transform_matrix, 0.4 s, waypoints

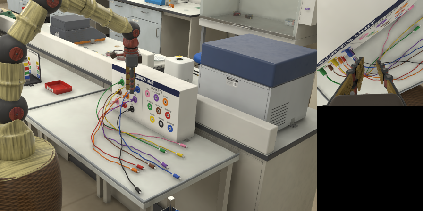R 611 -7 220, 7 6 -100, -54 -84 -9, 34. Base. Camera -499 -1369 889, 63 67 -39, 74 -67 4
matrix: 0.841 -0.536 0.074 0.611 -0.540 -0.840 0.055 -0.007 0.033 -0.086 -0.996 0.220; gripper: 0.034
base: 0.000 0.000 0.000

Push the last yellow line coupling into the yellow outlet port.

matrix: 0.513 -0.847 0.139 0.610 -0.858 -0.510 0.061 -0.127 0.019 -0.150 -0.988 0.200
